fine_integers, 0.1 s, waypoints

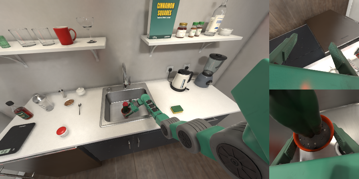R 516 -532 853, 66 49 -57, 60 -80 0, 87. L 449 162 983, 41 -15 -90, 91 6 41, 90. Base. Head -68 42. Camera 231 -77 1634, 28 -69 -67, -93 -38 0
51630,-53214,85261,-24244,-8015,-12609,8689,44877,16213,98301,18971,19493,2595,8963,0,0,0,-11850,7326

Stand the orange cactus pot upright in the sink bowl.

51630,-53214,84261,-24233,-7999,-12637,8399,44910,16177,98298,18976,19489,2546,8963,9,-42,-5,-11817,7336
